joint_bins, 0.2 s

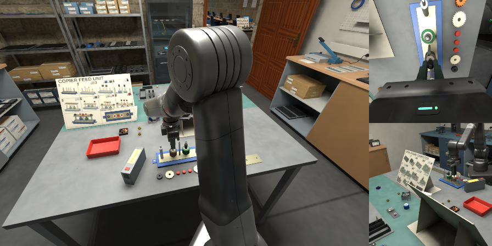R joints -63 30 91 0 59 -72, 322 376 96, 0 0 -100, -71 -70 0, 15. Torso joints 419. Base. Camera -96 48 625, 67 42 -61, 53 -85 0

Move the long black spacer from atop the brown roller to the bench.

128 121 119 128 144 128 0 128 128 128 128
